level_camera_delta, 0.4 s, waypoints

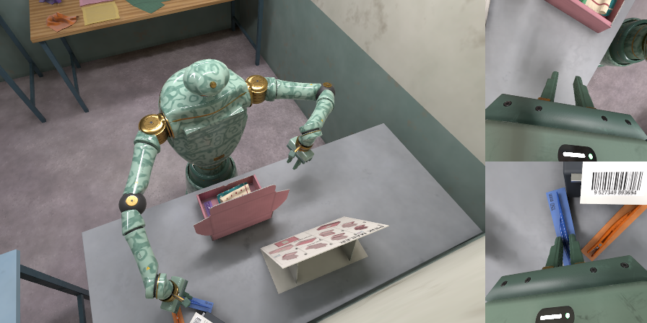R -198 1201 152, 36 93 -9, -25 0 -97, 14. L 233 1067 690, -20 98 -9, -57 -4 82, 30. Base. Camera 2039, 1 84 55, 100 -1 0

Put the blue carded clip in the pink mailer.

R447456513500501500497 L500500500 B500500500
